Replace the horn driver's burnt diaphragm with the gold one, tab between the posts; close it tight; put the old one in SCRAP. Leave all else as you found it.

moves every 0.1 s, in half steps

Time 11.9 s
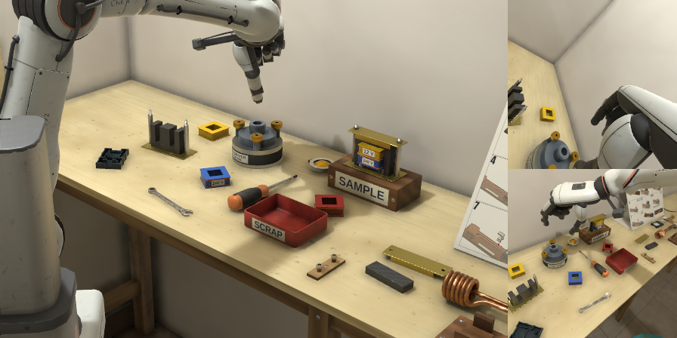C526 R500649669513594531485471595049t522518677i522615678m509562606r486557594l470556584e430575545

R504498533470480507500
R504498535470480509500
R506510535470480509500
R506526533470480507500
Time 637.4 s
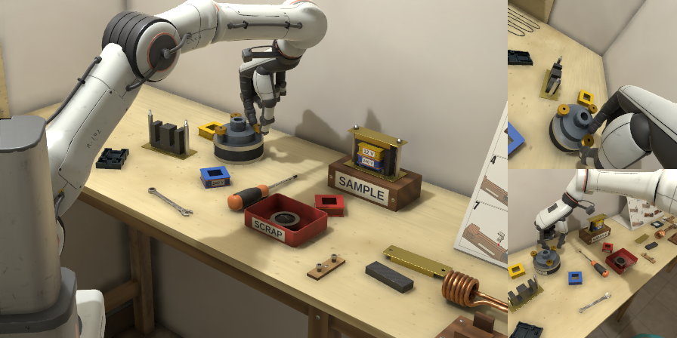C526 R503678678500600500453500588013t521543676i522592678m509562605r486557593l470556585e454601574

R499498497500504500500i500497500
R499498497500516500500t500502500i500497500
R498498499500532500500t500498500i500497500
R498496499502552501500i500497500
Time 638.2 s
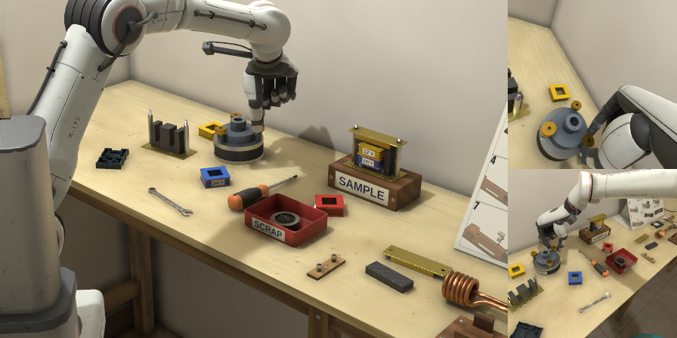C526 R503678678498600500517501599010t521543676i522587678m509562605r486557593l470556585e443587566

R499496497501552498500t501512497i501489496m500499495r500500496l501500496
R499496497501548498500m500500495r500500496
R499496497499546497500t501511497i501488497m500500495r500500496l501501496
R499494497499546497500m500500496r500500496
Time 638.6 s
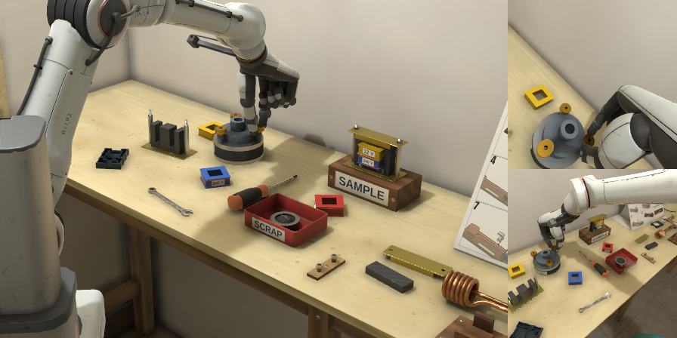C526 R503678678498600500552501586008t522545676i522587678m509562599r486557588l470556579e437584564

R499496497499546497500m500500496r500501496l501501497
R499496497499544497500m500500496r500501496l500501497
R499496497499546497500
R499496497499548497500m500500496r499501496l500501497
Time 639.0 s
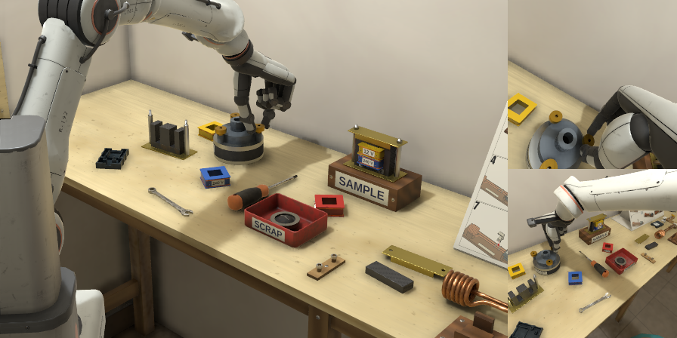C526 R503678678499600500578501563008t522545676i522587678m509562594r486558584l470558576e433583565

R499496497498552499500m500500496l500501497
R499496497498550499500
R498496499499540497500m500501497r500502498l500501498
R498496499499526497500
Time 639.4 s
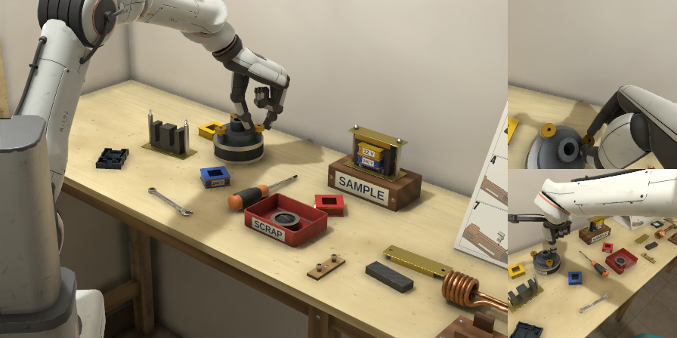C526 R503678678500600501594500534008t521545676i522587678m509563590r486559580l469559573e431586570

R499496497498512499500
R499496497498504499500m500501499r499502499
hold
hold
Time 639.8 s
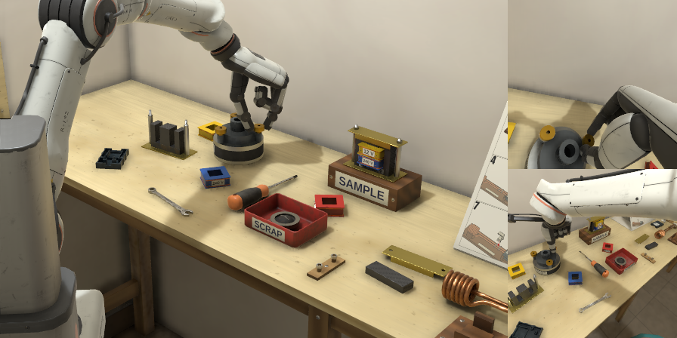C526 R503678678500600500595500531009t521545676i522587678m509564589r485561580l469560572e431587571

R499496497500492500500t500506499i501493498
R499496497500480500500t500501500i500499500r500499500
R499496497500460500500t500499500i500501500
R499496497500444500500t500499500i500501500
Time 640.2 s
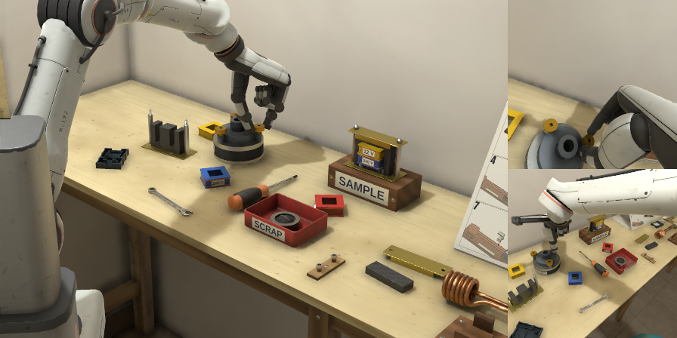C526 R503678678500600499586500551011t522544676i522588678m509564589r486560580l469560572e432585569

R499496497502442501500t500498500i500502500
R501494498502448501500t500497500i500502500
R501496496502452501500t500496500i500504500
R499496496502454501500m500500503r500499502l500499502
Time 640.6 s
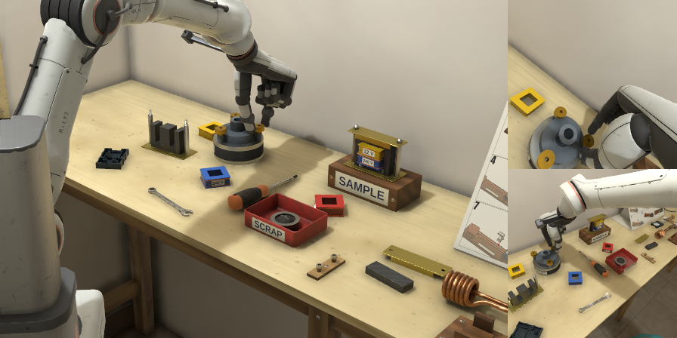C526 R503678678500600499560501580016t521540676i522592678m509564589r486560580l469559572e434583565

R501496496502456501500m500498509r500498506l501498505
R501496498502456501500m500499506r500499505l502496506
R501498498502454501500m499499509r500498509l501498507
R499500497501452503500m499501506
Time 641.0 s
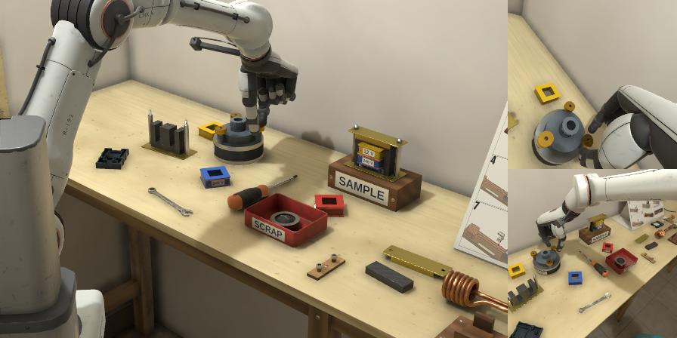C526 R503677678501600499529501596017t521539676i522594678m509562598r486557589l470556580e438585564

R501498498501450503500r500499506l500500504
R501498498502444501500m500500503
R498498499501440503500m500500503r500500503l501500502
R498498499501438503500l501500502
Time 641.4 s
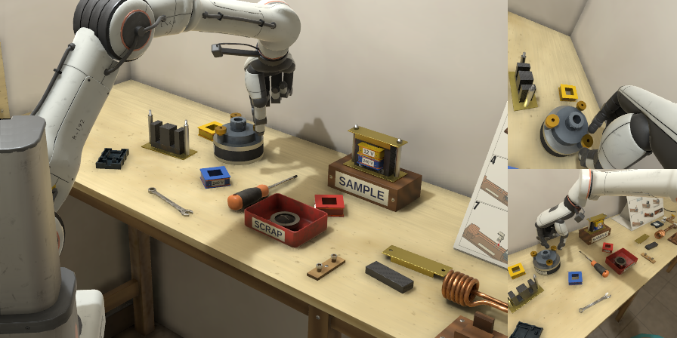C526 R503677678501600499486501599017t521539676i522594679m509562603r486557593l470556583e445590568

R499500497501436503500m500500503
R499500497501448503500
R499502497499464502500
R499502497499480502500
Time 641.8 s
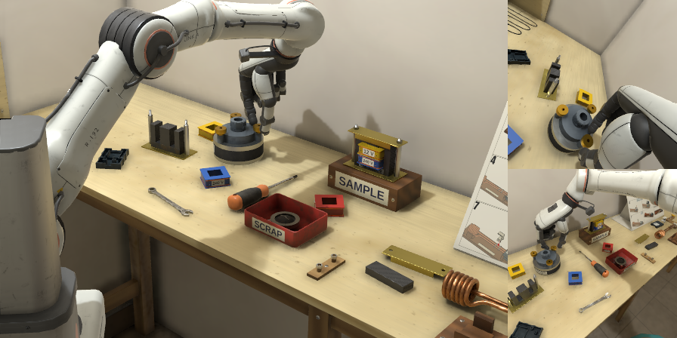C526 R503678678501600500453500589017t521539676i522594679m509562605r486557594l470556584e453599574

hold
hold
hold
Rt500504500i500494499
hold
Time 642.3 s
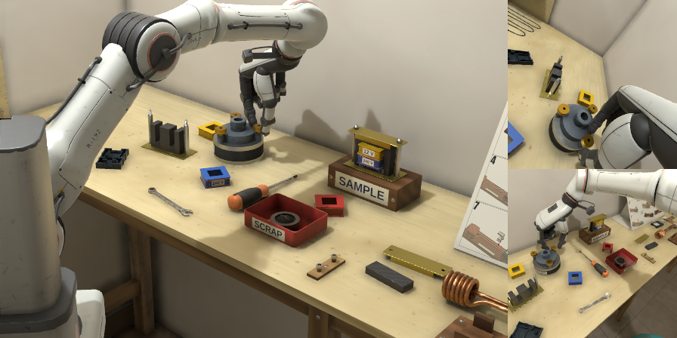C526 R503678678500600500453500588016t522540676i522593678m509562605r486557594l470556584e454601575

Rt500504500i500494500
R499496497500502500500t500503500i500496500
Rt500503500i500496500
R499498497500504500500t500501499i500497499
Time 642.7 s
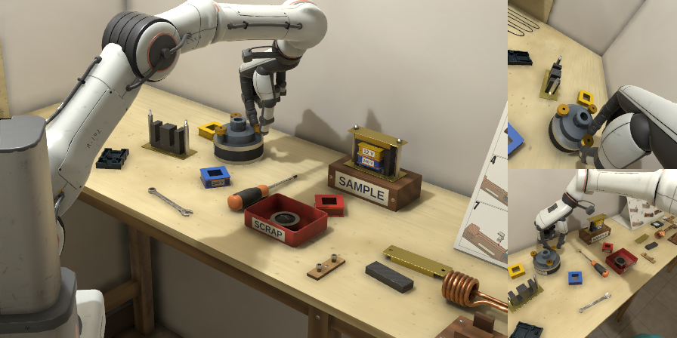C526 R503678678500600500453500589010t522544677i522588678m509562605r486557594l470556584e454600574

R499498497500518500500t500506498i501493498m500500497r500501497l500500498
R499498497500532500500t501510497i502489496m500499495r500500496l501500496
R499496496500550500500t501511497i502489496r500500496
R499496496500566500500i501489497m500500495r500500496l501501496
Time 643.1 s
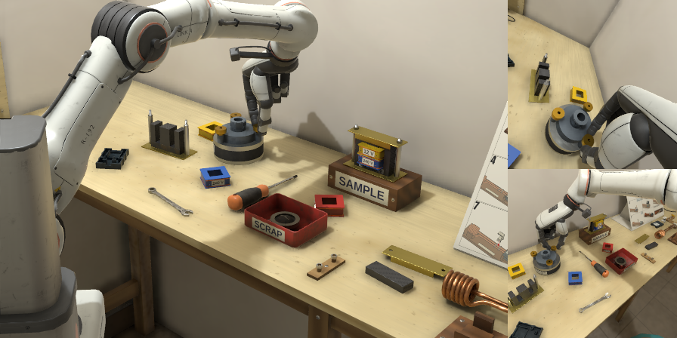C526 R503678678499600499476500597008t521545676i523586678m509562601r486557590l470556581e450594571

R499494497501566498500m500500496r500500496l501501496
R499494497501560498500t502510498m500500496r500500496
R499496497501556498500m500500496r500501496l500501497
R497496497501552496500m500500496r500501496l500501497
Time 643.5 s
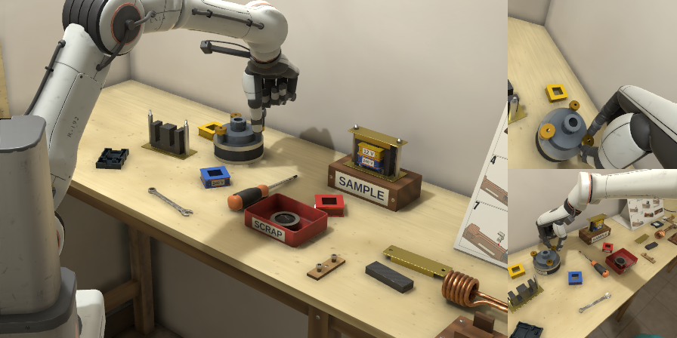C526 R503678678498600500522501598008t521545676i522586678m509562596r486557586l470557577e441586565

R497496497501548496500m500500496r500501496l500501497
R499496497501546498500m500500496r500501496l500501497
R499496497498546499500
R499498497498546499500m500501497r499502498l500501498
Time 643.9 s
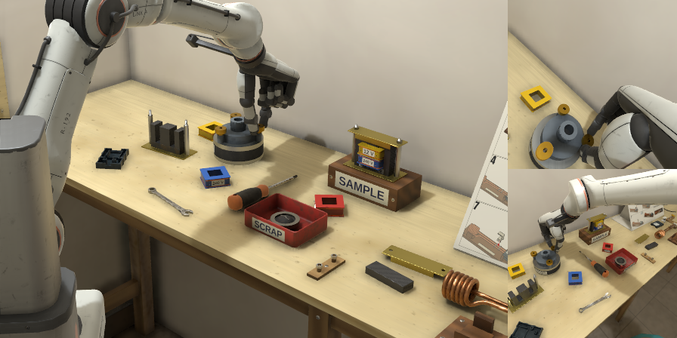C526 R503678678498600500555501583008t521545676i522586678m509562591r486558581l469559573e436584564

R496498499499546497500
R497496497499546497500
R497498497498548499500m500501499r500502499
R498498499498550499500
